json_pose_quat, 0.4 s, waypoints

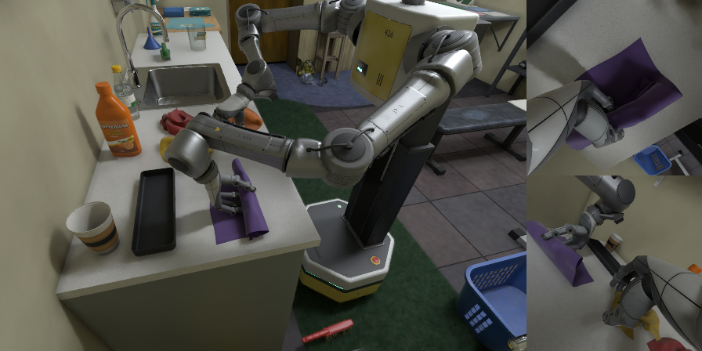R 619 7 1003, 23 13 -96, 85 46 26, 50, tips 13 18 134, 25 84 135, 6 84 136, -11 84 131. L 602 228 957, -91 2 -40, -40 1 92, 12, tips 15 -31 134, 25 -58 136, 7 -60 135, -11 -68 130. Base. Camera 727 755 1505, -23 -72 -66, -96 28 3
{"right": {"position": [0.619, 0.007, 1.003], "rotation": [0.067, 0.507, 0.852, 0.114], "gripper": 0.050, "thumb": [0.013, 0.018, 0.134], "index": [0.025, 0.084, 0.135], "middle": [0.006, 0.084, 0.136], "ring": [-0.011, 0.084, 0.131]}, "left": {"position": [0.602, 0.228, 0.957], "rotation": [0.381, 0.585, -0.599, -0.391], "gripper": 0.012, "thumb": [0.015, -0.031, 0.134], "index": [0.025, -0.058, 0.136], "middle": [0.007, -0.060, 0.135], "ring": [-0.011, -0.068, 0.130]}, "base": [0.000, 0.000, 0.000]}

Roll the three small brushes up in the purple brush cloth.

{"right": {"position": [0.602, 0.029, 1.010], "rotation": [0.092, 0.539, 0.826, 0.135], "gripper": 0.062, "thumb": [0.012, 0.012, 0.134], "index": [0.025, 0.089, 0.135], "middle": [0.006, 0.089, 0.136], "ring": [-0.011, 0.090, 0.131]}, "left": {"position": [0.602, 0.228, 0.958], "gripper": 0.000, "thumb": [0.016, -0.042, 0.131], "index": [0.023, -0.050, 0.133], "middle": [0.007, -0.058, 0.134]}}
